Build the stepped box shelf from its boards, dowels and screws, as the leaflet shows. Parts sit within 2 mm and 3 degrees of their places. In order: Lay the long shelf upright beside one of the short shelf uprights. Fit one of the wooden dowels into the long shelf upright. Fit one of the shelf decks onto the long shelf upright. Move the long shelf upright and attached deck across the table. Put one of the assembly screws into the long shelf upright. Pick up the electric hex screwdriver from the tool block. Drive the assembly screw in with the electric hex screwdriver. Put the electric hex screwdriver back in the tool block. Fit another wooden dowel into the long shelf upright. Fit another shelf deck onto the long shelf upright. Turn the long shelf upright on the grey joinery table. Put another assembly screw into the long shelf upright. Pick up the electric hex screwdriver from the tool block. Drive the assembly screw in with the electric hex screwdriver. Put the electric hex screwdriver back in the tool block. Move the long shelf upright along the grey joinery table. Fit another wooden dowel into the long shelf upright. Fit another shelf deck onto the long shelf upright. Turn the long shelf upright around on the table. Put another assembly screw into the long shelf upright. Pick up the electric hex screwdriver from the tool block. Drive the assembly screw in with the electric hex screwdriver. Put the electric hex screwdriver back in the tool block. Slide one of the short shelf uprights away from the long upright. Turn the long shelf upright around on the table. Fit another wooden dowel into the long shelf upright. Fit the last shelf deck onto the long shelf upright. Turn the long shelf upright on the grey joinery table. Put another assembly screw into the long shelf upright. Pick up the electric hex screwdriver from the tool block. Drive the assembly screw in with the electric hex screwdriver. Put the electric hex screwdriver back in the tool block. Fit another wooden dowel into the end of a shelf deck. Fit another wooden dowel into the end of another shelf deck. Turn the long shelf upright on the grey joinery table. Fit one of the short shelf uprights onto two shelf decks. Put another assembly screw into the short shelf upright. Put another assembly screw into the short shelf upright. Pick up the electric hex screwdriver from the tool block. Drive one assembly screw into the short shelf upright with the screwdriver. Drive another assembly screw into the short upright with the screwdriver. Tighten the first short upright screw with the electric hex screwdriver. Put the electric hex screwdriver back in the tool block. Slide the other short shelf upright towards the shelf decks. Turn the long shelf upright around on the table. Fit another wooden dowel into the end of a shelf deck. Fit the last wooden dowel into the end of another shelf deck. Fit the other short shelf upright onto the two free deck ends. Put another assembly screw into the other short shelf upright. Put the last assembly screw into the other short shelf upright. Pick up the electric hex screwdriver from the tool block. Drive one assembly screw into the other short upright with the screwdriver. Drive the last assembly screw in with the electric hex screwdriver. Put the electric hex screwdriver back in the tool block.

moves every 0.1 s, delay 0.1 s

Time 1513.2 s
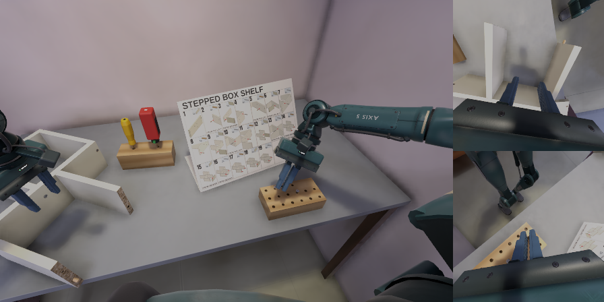C541 R533615343463585462407470523006e606546312 L400598323494600501472500404040e379526250 E478542

R438507499525479509500 L525505550
R439510500525479509500 L520506541
R439512502525479509500e469509520 L514505529
R439514503525479509500e465509520 L506503515
R439515503525479509500
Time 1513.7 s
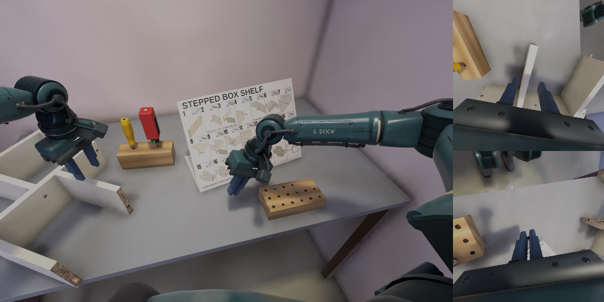C541 R500619342459590488416457468006e593550321 L410601344495600501472499404040e395530271 E478542

R439516503524479509500
R440517505524479508500
R440518506525480508500
R440519506525480508500
R441519505524480508500 L500500500
